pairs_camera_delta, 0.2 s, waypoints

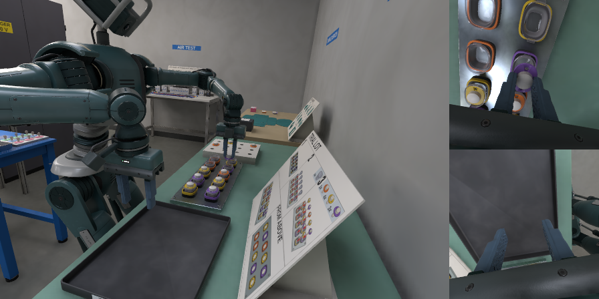R -189 111 529, -5 91 41, -97 -14 21, 50. L 19 18 974, -7 95 31, 97 14 -20, 22. Base. Camera 414, 7 -95 -31

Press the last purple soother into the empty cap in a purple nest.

R: position x=+0 y=+0 z=+0 | L: position x=+0 y=+0 z=+0 rotation rx=-0.1 ry=+0.0 rz=+0.0 grip=-10 | base forward=+0 left=+0 turn_left=+0.0
